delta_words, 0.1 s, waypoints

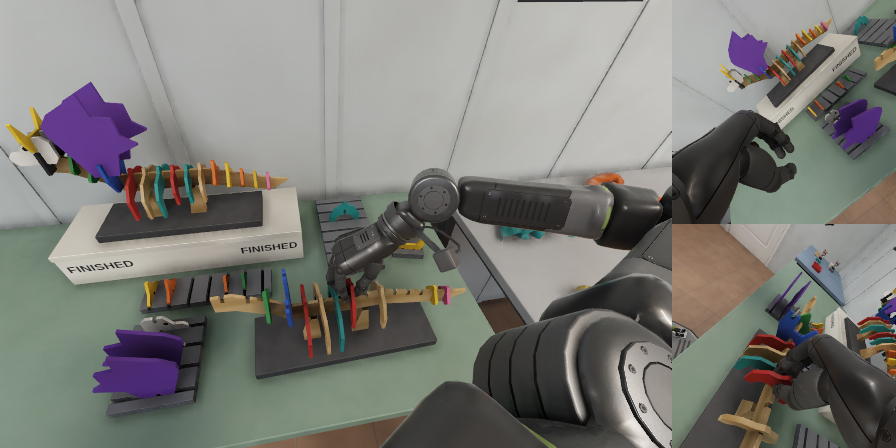R 35 458 322, -6 100 -1, -98 -6 -20, 2, tips 15 38 125, 25 56 126, 5 55 126, -10 43 56, -22 42 51. L -440 306 122, 0 100 6, 0 6 -100, 12, tips 15 -33 124, 24 -60 126, 6 -60 125, -10 -40 66, -22 -39 59. Base. Head -40 41. Camera 1409, 1 68 74, 100 -2 0

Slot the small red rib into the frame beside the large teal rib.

R up 9 open 5t500498499i500503499m500502499r501499500l500500500 L right 0 tipaway 0t500500500i500500499m500500500r500500500l500500500 B500500500 E501500
